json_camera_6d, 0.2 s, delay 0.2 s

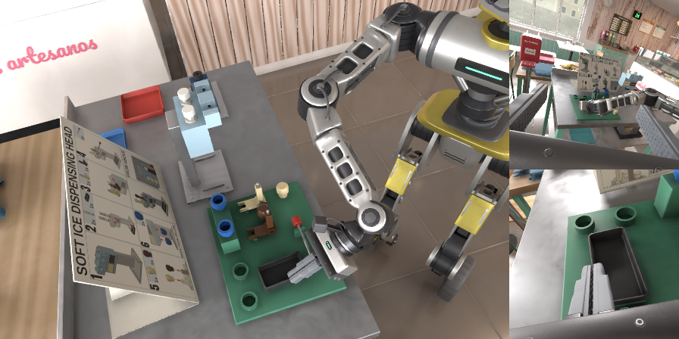R 86 224 834, -70 62 34, -34 -72 61, 2. L 561 23 468, -98 4 19, 7 -83 55, 110. Camera 833, -11 -62 -78
{"right": {"position": [0.086, 0.224, 0.834], "rotation": [-0.623, -0.313, -0.717, -0.341, -0.716, 0.609], "gripper": 0.002}, "left": {"position": [0.561, 0.023, 0.468], "rotation": [-0.180, -0.554, -0.813, 0.072, -0.832, 0.551], "gripper": 0.110}}

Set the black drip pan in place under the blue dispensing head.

{"right": {"position": [0.069, 0.164, 0.802], "rotation": [-0.596, -0.268, -0.757, -0.446, -0.673, 0.590], "gripper": 0.000}, "left": {"position": [0.561, 0.023, 0.468], "rotation": [-0.180, -0.554, -0.813, 0.070, -0.831, 0.551], "gripper": 0.110}}
